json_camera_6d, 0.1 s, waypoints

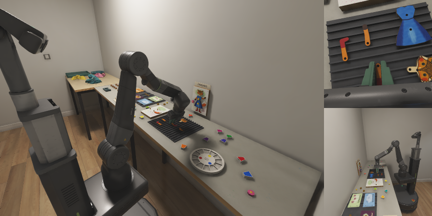R 70 99 1043, -24 64 73, 86 -21 46, 12. Base. Camera 1342, -1 -91 -40
{"arm": {"position": [0.070, 0.099, 1.043], "rotation": [-0.452, -0.735, 0.505, 0.860, -0.209, 0.465], "gripper": 0.012}, "base": [0.000, 0.000, 0.000]}

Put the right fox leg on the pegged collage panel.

{"arm": {"position": [0.070, 0.090, 1.039], "rotation": [-0.456, -0.735, 0.502, 0.858, -0.212, 0.468], "gripper": 0.008}, "base": [0.000, 0.000, 0.000]}
